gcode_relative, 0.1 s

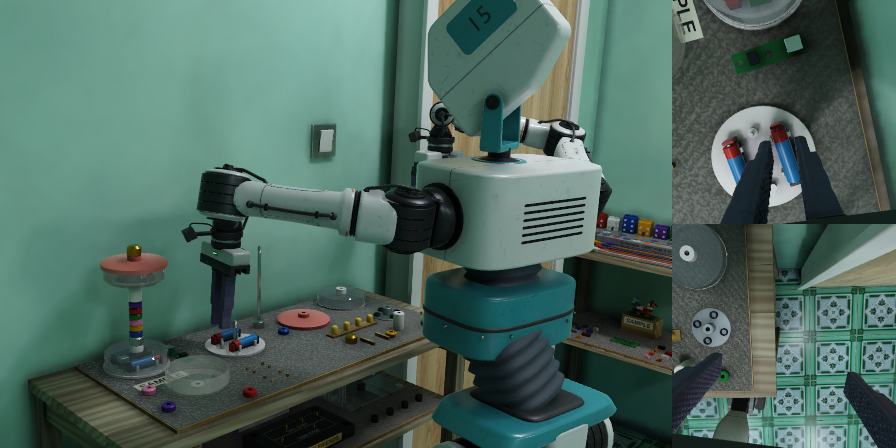R 490 -260 247, 0 0 -100, 0 -100 0, 128. L 520 337 65, 1 7 -100, 100 6 1, 23. Base. Camera -855 1059 621, 78 -58 -21, -59 -81 3

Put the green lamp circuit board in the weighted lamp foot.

T2 G91 G1 X-3.6 Y11.1 Z4.9 A3.4 B-0.3 C-8.4 S23.5
